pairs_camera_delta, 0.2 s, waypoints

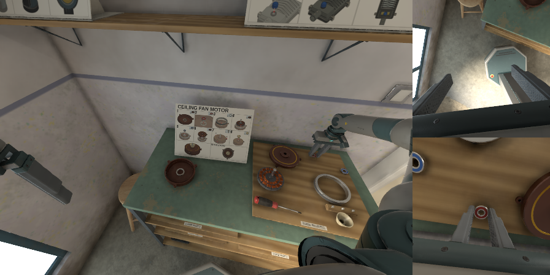R 619 96 894, 2 65 76, -98 -14 14, 30. L -359 136 309, 0 71 70, 96 -20 21, 128. Base. Camera 1592, 0 -71 -70

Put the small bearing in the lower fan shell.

R: position x=-34 y=-16 z=-25 rotation rx=-0.1 ry=+2.8 rz=+2.8 grip=-10 | L: position x=+0 y=+0 z=+0 rotation rx=+0.1 ry=+0.0 rz=+0.0 | base forward=+0 left=+0 turn_left=+0.0
